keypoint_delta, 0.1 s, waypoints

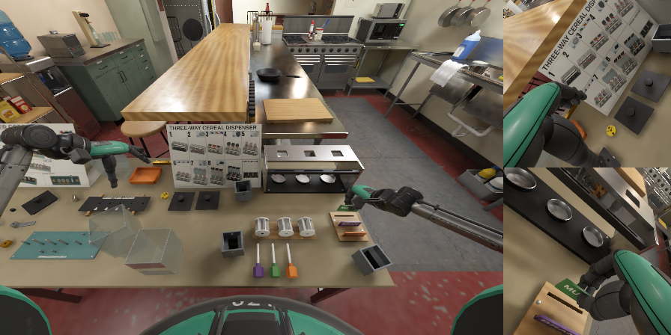R 383 570 349, 0 100 0, 0 0 100, 0, tips 15 39 124, 24 54 125, 6 53 125, -10 41 57, -22 41 52. L -386 393 367, -1 100 1, -43 0 -90, 96, tips 15 12 123, 21 -106 124, 4 -106 125, -13 -107 122, -28 -104 102. Base. Head 0 45. Camera 1458, 0 71 70, 100 0 0

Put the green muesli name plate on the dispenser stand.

R423455515509501524509495533t501510497i499496499m499494498r499502498l501500500 L500500501 B500500500 E496497
